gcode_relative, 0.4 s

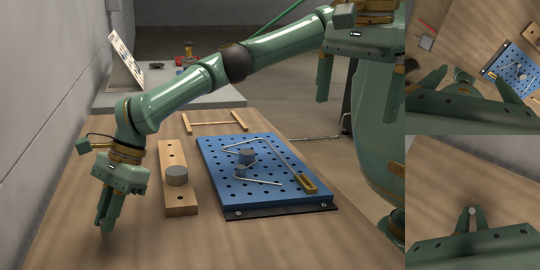R 698 -237 43, 44 14 -89, 30 -95 0, 15. L 350 -3 280, 0 0 -100, 0 -100 0, 110. Base. Camera 818 303 436, -49 -79 -38, -85 53 0

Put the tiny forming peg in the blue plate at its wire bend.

T1 G91 G1 X-28.6 Y-12.9 Z57.2 A-0.1 B-0.2 C3.0 S0.0
